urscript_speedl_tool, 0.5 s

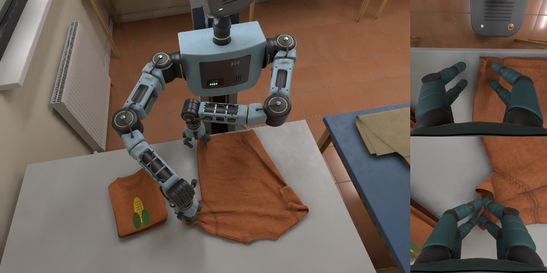R -121 929 247, 0 100 0, 94 0 -35, 0, tips 18 0 129, 19 11 134, -19 8 133, -19 -6 132. L -95 927 561, 1 100 0, 99 -1 16, 42, tips 19 29 131, 19 -29 131, -19 -29 131, -19 29 131. Base. Camera 1753, -5 84 53, 100 6 0

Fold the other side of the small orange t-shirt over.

speedl(in_tool([0.000, 0.000, 0.000, 0.00, 0.00, 0.00]), a=5) # right
rq_move(255) # right
set_thumb([0.000, 0.000, 0.000]) # right
set_index([0.000, 0.000, 0.000]) # right
set_middle([0.000, 0.000, 0.000]) # right
set_ring([0.000, 0.000, 0.000]) # right
speedl(in_tool([-0.002, 0.001, 0.018, -0.06, 0.00, -0.06]), a=5) # left
rq_move(160) # left
set_thumb([0.000, 0.000, 0.000]) # left
set_index([0.000, 0.000, 0.000]) # left
set_middle([0.000, 0.000, 0.000]) # left
set_ring([0.000, 0.000, 0.000]) # left
set_base([0.000, 0.000, 0.000])
